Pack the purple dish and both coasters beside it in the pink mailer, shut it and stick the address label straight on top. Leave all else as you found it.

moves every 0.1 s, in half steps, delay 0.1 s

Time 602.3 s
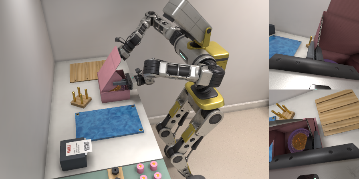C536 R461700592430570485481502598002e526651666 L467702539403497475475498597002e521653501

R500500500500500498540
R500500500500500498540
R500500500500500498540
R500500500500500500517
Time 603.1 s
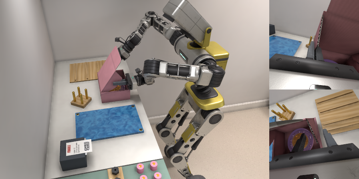C536 R461700592431571485481502598055e526651666 L467702539403497475475498597002e521653501

R529450511505496492500
R530430523511486489500
R520422534518474484500 L500500500
R503426547524458480500
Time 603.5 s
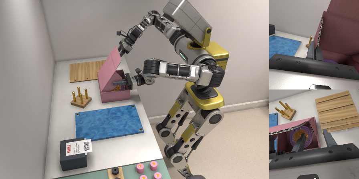C536 R467689595436575484474498597055e531651669 L467702539403497475475498597002e521653501

R487434551530444479500
R476442538535438478500
R472448517537436478500
R471456493537434478500e447432448
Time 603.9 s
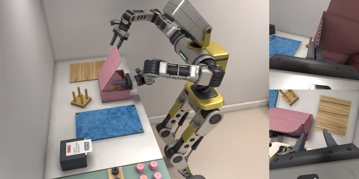C536 R464675604457588481437486577055e533648669 L467702539403497475475498597002e521653501

R470464479537434478500
R471464471536434480500
R473468467534436480500
R479472450534436480500
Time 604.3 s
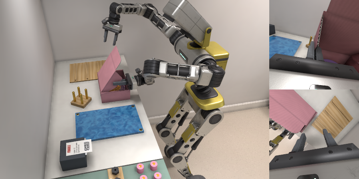C536 R458667599480597490407484533055e520635656 L467702539403497475475498597002e521653501

R488482428534440480500e444454387
R502496406528452485500e455464393
R518510391519466490500e464478402
R526518386513474491500e472488408
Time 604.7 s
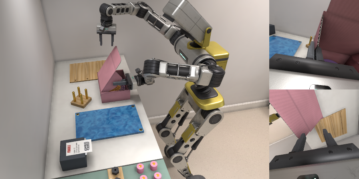C536 R457664583494600507400494492055e509625634 L467702539403497475475499597002e521653501

R528520392511478493500e477494413
R530522425508486497500e488498444
R532524463504492498500
R531524491
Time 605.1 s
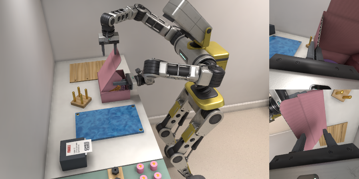C536 R463669564497599514402500479055e504624616 L467702539403497475475499597002e521653501

R530524501
R530530505500500502500
R526538505500500504500
R516544504498500504500
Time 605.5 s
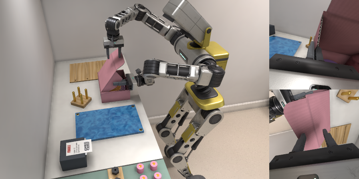C536 R469674564495599514403499478055e504625620 L468702539403495475476498597002e521654501

R508548503
R498546500500500502500e495510506
R492542499
R486538499500500498500
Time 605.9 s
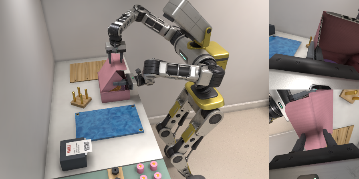C536 R470682564494599513403497477055e503627623 L467702539403496475475498597002e521654501

R484536498501502492500
R482532496503500486500
R482528496504500480500
R484522498504500482500
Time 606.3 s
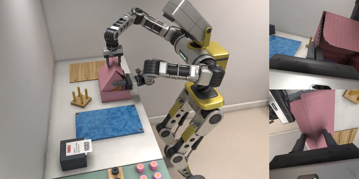C536 R467688563502599515403505477056e501631620 L467702539403496475475498597002e521654501

R488516499503500486500
R492510499
hold
hold
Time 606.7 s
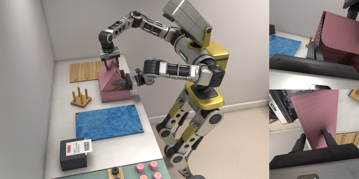C536 R466691563511598517404515477056e498634615 L467702539403496475475498597002e521654501

L500500500500500500528
hold
R496502502500502500497
R496502502500502500509
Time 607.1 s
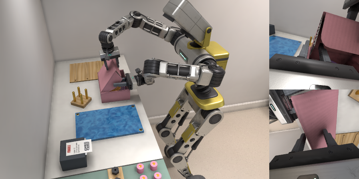C536 R466691563511598517404514477056e498634615 L467702539403496475475498597030e521653501

L504502500
L525502507e498518496
L549502511e497536488
L564502501e499524494
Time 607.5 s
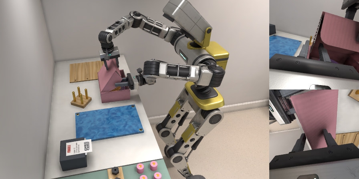C536 R466691563511598516404515478055e498634615 L471702540403496475475498597030e521655500

R498504502500500502500 L568498481e506456535
R502508502499500508500 L552488443e511416527
R506512505499500514500 L534476409e513418487
R513520505498500522500 L521466394e515430449
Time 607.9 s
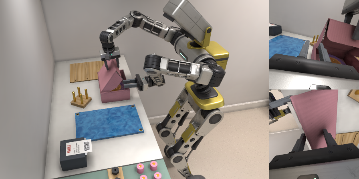C536 R466691563508598516403511478056e499634615 L484700533403496476476498597030e522649503

R519530506493500531500 L519456401
R525538509490500537500e519488552 L516460423
R525542509492500539500 L510470445
R523546509492500541500 L505484470
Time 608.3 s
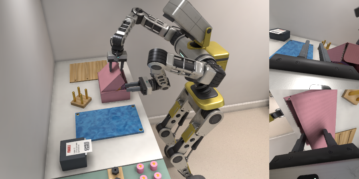C536 R471697564484598511403487478056e502632625 L488692514403497476476498597030e526635491

R519548506492500541500
R515544506492500535500 L498500500500498500500
R512538503493500529500 L498500500
R508528503494500521500
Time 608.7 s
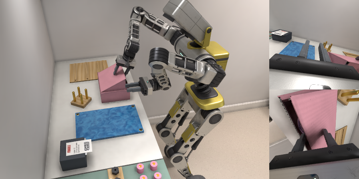C536 R475706565457590505411458480056e503632630 L488691512403497475475498597030e527633488

R504520502497500514500
R502512500499500506500
hold
R500502500
